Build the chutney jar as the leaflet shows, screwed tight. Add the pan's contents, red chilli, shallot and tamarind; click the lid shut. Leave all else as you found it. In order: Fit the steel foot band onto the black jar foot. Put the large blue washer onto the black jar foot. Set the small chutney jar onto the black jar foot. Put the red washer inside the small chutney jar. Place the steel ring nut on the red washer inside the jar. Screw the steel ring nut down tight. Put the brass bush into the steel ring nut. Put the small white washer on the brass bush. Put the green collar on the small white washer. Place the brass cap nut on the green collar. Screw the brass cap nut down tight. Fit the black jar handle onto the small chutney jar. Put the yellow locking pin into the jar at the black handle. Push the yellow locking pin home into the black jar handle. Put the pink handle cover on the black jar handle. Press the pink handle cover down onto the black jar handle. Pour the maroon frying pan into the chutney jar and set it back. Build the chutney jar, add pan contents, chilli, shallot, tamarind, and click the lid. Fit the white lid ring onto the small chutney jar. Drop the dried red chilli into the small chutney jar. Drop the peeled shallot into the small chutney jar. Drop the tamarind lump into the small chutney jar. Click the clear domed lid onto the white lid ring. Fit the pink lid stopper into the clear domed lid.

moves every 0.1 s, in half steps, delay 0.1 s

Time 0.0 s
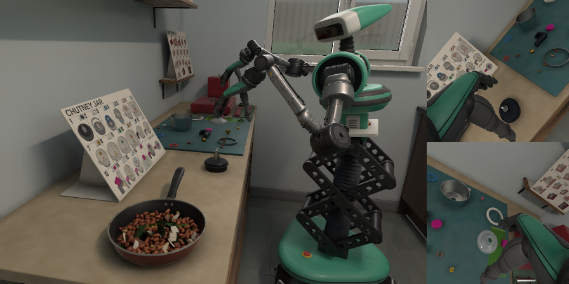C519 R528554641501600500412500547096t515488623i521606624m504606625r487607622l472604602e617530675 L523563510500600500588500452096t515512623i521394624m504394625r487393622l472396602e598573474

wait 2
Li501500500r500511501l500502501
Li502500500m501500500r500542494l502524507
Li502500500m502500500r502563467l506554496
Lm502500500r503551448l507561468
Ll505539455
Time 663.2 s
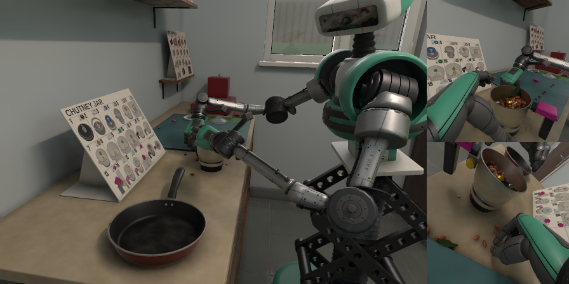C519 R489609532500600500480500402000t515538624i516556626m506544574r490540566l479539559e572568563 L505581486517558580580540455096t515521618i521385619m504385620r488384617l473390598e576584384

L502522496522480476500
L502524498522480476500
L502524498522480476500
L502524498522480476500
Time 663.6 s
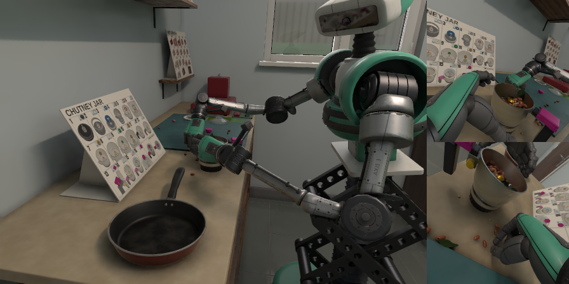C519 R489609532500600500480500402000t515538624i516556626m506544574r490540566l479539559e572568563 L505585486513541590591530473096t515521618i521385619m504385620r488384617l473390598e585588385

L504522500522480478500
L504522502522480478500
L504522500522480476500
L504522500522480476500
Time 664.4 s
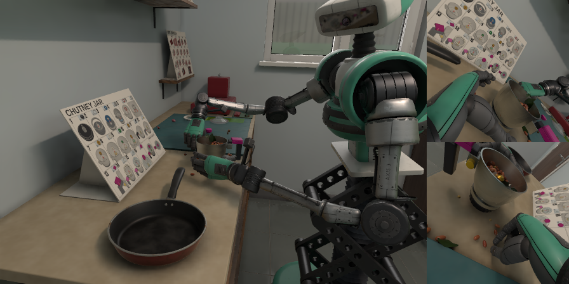C519 R489609532500600500480500402000t515538624i516556626m506544574r490540566l479539559e572568563 L505593486495511599600503505096t515521618i521385619m504385620r488384617l473390598e602595394

hold
hold
hold
hold
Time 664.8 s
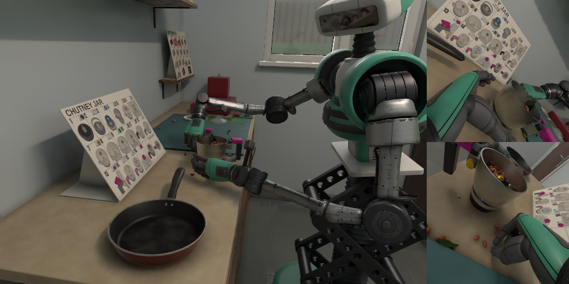C519 R489609532500600500480500402000t515538624i516556626m506544574r490540566l479539559e572568563 L505594486492508599600500508096t515521618i521385619m504385620r488384617l473390598e604596396

hold
hold
hold
hold
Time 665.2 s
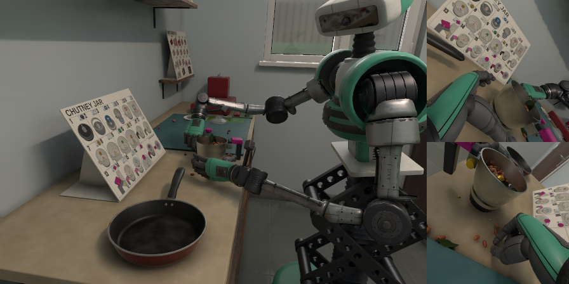C519 R489609532500600500480500402000t515538624i516556626m506544574r490540566l479539559e572568563 L505594486493508599600500507096t515521618i521385619m504385620r488384617l473390598e604596396

hold
hold
hold
hold
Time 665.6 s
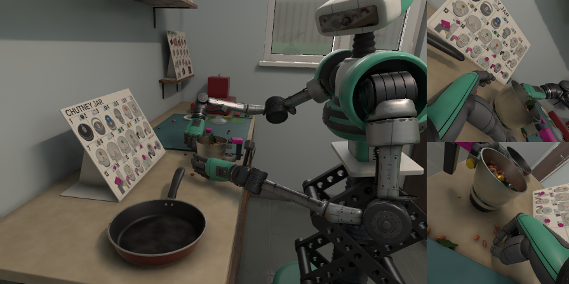C519 R489609532500600500480500402000t515538624i516556626m506544574r490540566l479539559e572568563 L505594486493508599600500507096t515521618i521385619m504385620r488384617l473390598e604596396

hold
hold
hold
hold
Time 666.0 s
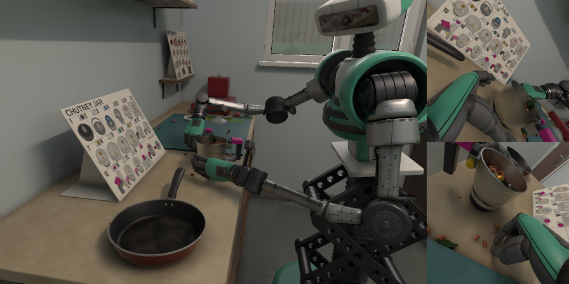C519 R489609532500600500480500402000t515538624i516556626m506544574r490540566l479539559e572568563 L505594486493508599600500507096t515521618i521385619m504385620r488384617l473390598e604596396

hold
hold
hold
hold
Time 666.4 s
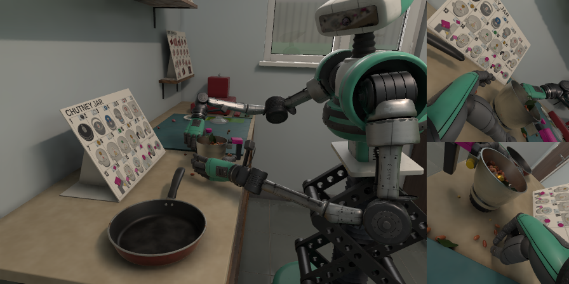C519 R489609532500600500480500402000t515538624i516556626m506544574r490540566l479539559e572568563 L505594486493508599600500507096t515521618i521385619m504385620r488384617l473390598e604596396

hold
hold
hold
hold
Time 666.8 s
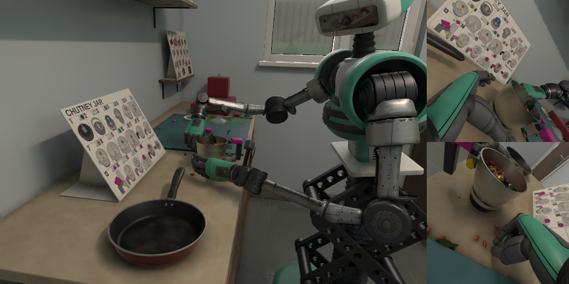C519 R489609532500600500480500402000t515538624i516556626m506544574r490540566l479539559e572568563 L505594486493508599600500507096t515521618i521385619m504385620r488384617l473390598e604596396

hold
hold
hold
hold
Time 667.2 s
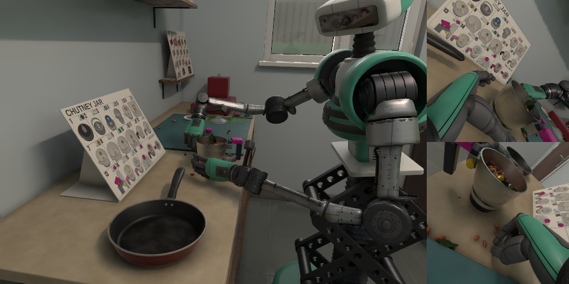C519 R489609532500600500480500402000t515538624i516556626m506544574r490540566l479539559e572568563 L505594486493508599600500507096t515521618i521385619m504385620r488384617l473390598e604596396

hold
hold
hold
hold
